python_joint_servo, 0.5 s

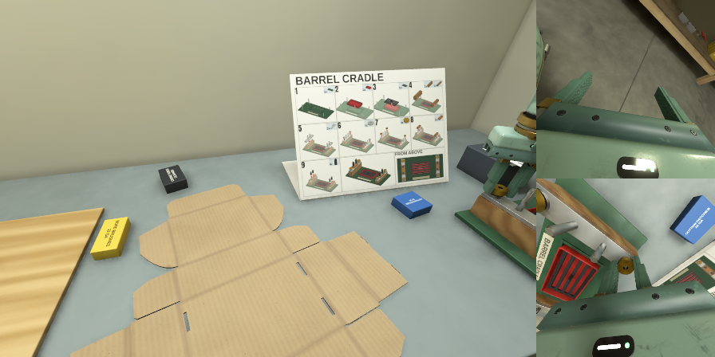R joints 113 77 -84 74 -139 130 168, 495 -583 936, 0 0 -100, 63 78 0, 25. L joints -1 25 -47 34 78 -77 45, -113 357 383, -86 -8 -51, -27 91 31, 110. Torso joints 186. Base. Head -14 34. Camera 223 -22 1236, 80 -20 -56, -25 -97 0
right.servo_j([1.980, 1.337, -1.462, 1.285, -2.433, 2.277, 2.938])
right.gripper.move(0.025)
left.servo_j([-0.015, 0.442, -0.816, 0.600, 1.361, -1.345, 0.777])
left.gripper.move(0.110)
torso.move(0.186)
base.move(0.000, 0.000, 0.000)
head.move(-0.248, 0.599)

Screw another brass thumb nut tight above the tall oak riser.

right.servo_j([1.978, 1.338, -1.460, 1.286, -2.436, 2.280, 2.959])
right.gripper.move(0.038)
